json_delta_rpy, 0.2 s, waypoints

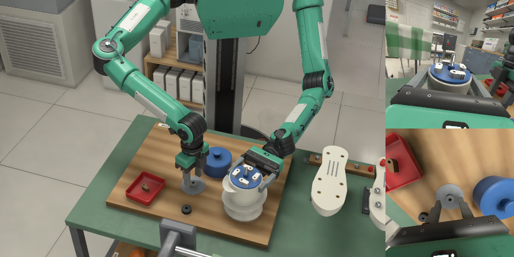R 669 -255 61, 0 1 -100, -68 73 1, 44. L 778 -111 142, 68 -73 0, -73 -68 0, 98. Base. Camera 1753 -402 1184, -76 10 -64, 14 99 -1

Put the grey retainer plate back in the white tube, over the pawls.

{"right": {"position": {"x": 0.1, "y": 0.4, "z": -3.2}, "rotation": {"roll": -0.1, "pitch": 0.0, "yaw": 0.0}}, "left": {"position": {"x": 0.3, "y": -1.0, "z": -1.7}, "rotation": {"roll": 0.4, "pitch": 0.3, "yaw": -0.3}, "grip": 0.73}}
